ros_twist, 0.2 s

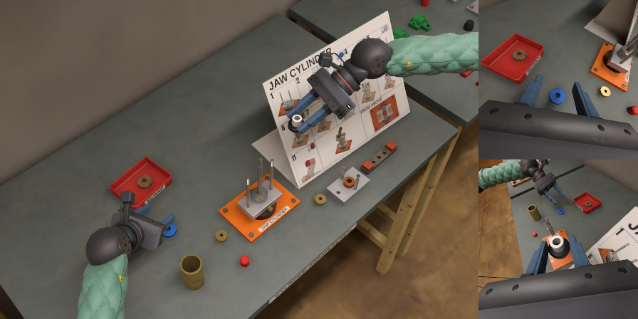R 687 -232 1103, 36 76 -54, 90 -44 0, 37. L 854 77 944, 20 -80 -57, -97 -23 -2, 54. Base. Camera 256 504 2060, 39 -47 -79, -79 -62 -2

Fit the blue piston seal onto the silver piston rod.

right_twist: {linear: {x: 0.002, y: -0.001, z: -0.002}, angular: {x: 0.00, y: 0.00, z: 0.00}}
right_gripper: {position: 0.027}
left_twist: {linear: {x: -0.053, y: 0.032, z: -0.096}, angular: {x: -0.09, y: 0.00, z: 0.37}}
left_gripper: {position: 0.054}
cmd_vel: {linear: {x: 0.000, y: 0.000}, angular: {z: 0.00}}
